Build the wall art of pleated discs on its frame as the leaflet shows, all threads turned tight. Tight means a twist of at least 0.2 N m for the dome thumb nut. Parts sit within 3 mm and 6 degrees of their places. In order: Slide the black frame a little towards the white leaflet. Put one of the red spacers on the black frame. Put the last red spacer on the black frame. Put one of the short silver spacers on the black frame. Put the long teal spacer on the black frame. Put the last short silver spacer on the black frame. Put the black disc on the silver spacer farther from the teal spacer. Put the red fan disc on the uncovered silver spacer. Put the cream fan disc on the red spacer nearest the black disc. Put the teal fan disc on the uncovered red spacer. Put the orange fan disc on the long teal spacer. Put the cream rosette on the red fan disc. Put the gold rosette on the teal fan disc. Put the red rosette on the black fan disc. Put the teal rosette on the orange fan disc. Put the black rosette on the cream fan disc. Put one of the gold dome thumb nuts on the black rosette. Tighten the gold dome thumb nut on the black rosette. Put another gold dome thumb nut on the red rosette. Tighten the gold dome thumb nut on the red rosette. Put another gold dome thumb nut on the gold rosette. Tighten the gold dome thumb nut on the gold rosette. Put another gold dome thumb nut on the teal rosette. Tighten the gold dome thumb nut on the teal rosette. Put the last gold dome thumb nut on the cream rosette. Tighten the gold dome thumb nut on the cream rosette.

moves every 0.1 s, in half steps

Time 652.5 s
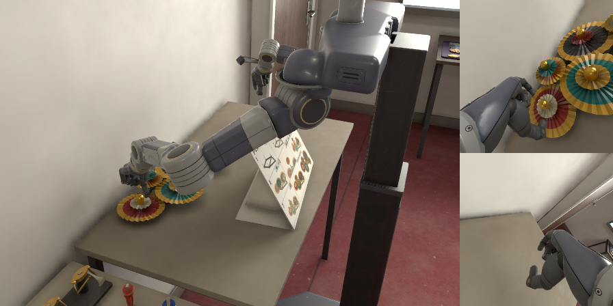C530 R529687687500600499485501599022t517521606i517573607m507543574r490540566l479539560e609651648 L429712552500600500556500417040t515491616i515415617m506457574r490460566l479461560e477637463

L503440424500486500500e524466434
L502442422501486497500e527468439
L500444421501486497500e532468440
L502446420500486500500e536468442
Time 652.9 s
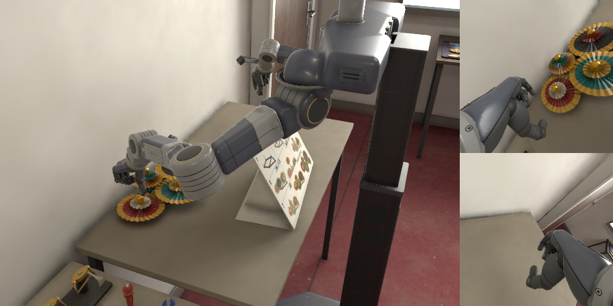C530 R529687687500600499485501599022t517521606i517573607m507543574r490540566l479539560e609651648 L429700537500600500564500423040t515491616i515415617m506457574r490460566l479461560e483629448

L502448420500486500500e539466446
L502452420499486498500
L501456425500486500500
L503466431500486500500
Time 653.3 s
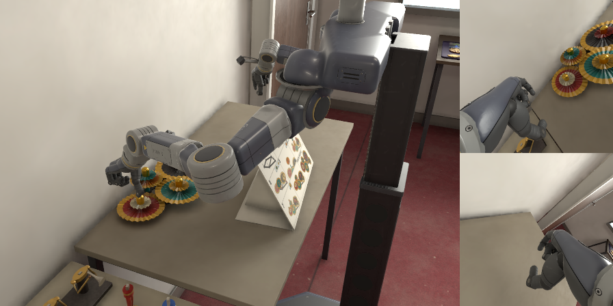C530 R529687687500600499485501599022t517521606i517573607m507543574r490540566l479539560e609651648 L429688517500600500573500431040t515491616i515415617m506457574r490460566l479461560e493623436

L501480444500490500500
L501492461499494498500
L501498480e506488494
Le501490497
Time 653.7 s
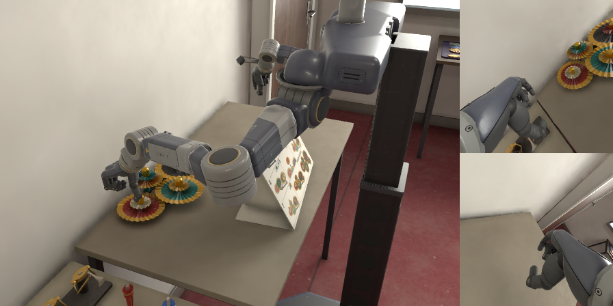C530 R529687687500600499485501599022t517521606i517573607m507543574r490540566l479539560e609651648 L429686508501600500576500436040t515491616i515415617m506457574r490460566l479461560e498621432

hold
hold
hold
hold
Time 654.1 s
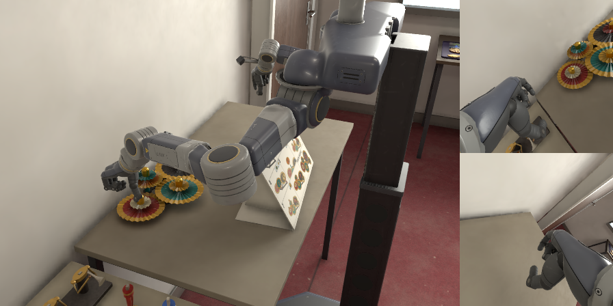C530 R528687687501600499485501599022t517521606i517573607m507543574r490540566l479539560e609651648 L429686508501600500576500435040t515491616i515415617m506457574r490460566l479461560e498620432

hold
hold
hold
hold
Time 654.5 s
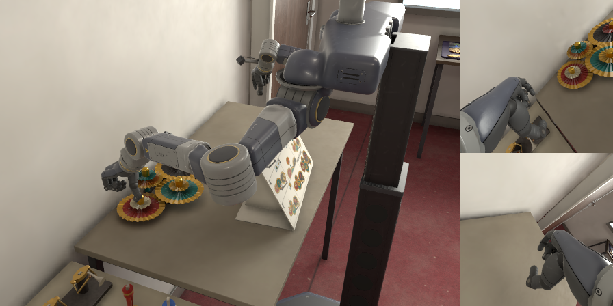C530 R528687687501600499485501599022t517521606i517573607m507543574r490540566l479539560e609651648 L429686508501600500576499435040t515491616i515415617m506457574r490460566l479461560e498620432

done
